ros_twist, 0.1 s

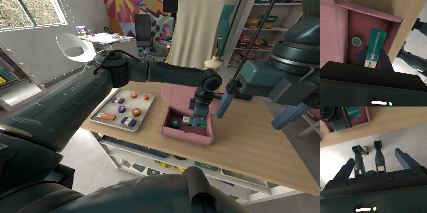R 327 -130 294, 0 0 -100, 0 -100 0, 110. L 462 -47 99, 0 0 -100, -100 1 0, 32. Base. Head 16 42. Camera 109 23 481, 71 20 -67, 27 -96 0

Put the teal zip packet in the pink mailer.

right_twist: {linear: {x: 0.000, y: 0.000, z: 0.000}, angular: {x: 0.00, y: 0.00, z: 0.00}}
right_gripper: {position: 0.070}
left_twist: {linear: {x: -0.005, y: 0.009, z: -0.167}, angular: {x: 0.00, y: 0.00, z: 0.00}}
left_gripper: {position: 0.000}
cmd_vel: {linear: {x: 0.000, y: 0.000}, angular: {z: 0.00}}
head: {pan: 0.00, tilt: 0.00}
